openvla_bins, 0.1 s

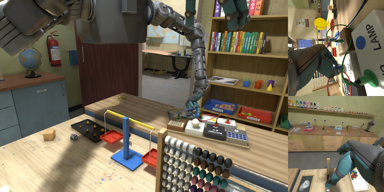R 129 -144 340, 37 78 50, 52 27 -81, 96, tips 15 -12 123, 21 106 124, 4 106 125, -13 107 122. L 304 110 1059, 18 84 -51, 97 -6 23, 1, tips 16 -35 123, 16 -58 125, 7 -45 63, -10 -43 55. Base. Camera 539, 2 -94 -33

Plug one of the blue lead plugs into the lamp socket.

128 128 128 128 128 128 255 128 128 128 128 128 128 128 128 128 128 128 128 129 130 127 128 128 128 0 128 130 129 128 126 129 128 128 128 128 128 128 128 128 128
